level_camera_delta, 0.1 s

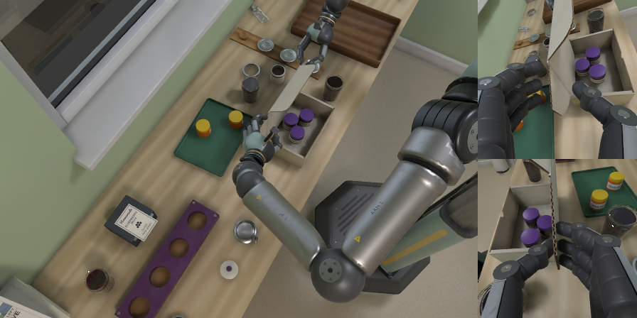R 228 1108 873, -44 50 -75, -86 1 51, 0, tips 0 -10 145, 23 7 146, 0 7 146, -23 7 146. L 80 1031 569, 26 47 84, 78 40 -47, 36, tips 0 27 145, 23 -26 146, 0 -26 146, -23 -26 147. Base. Camera 1288, 0 91 42, 100 0 0

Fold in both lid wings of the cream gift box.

R500500500500500500501t500510496i500495498m500494497r500495498 L484517495492500485501t500499500i500500500m500501500r500501500 B500500500
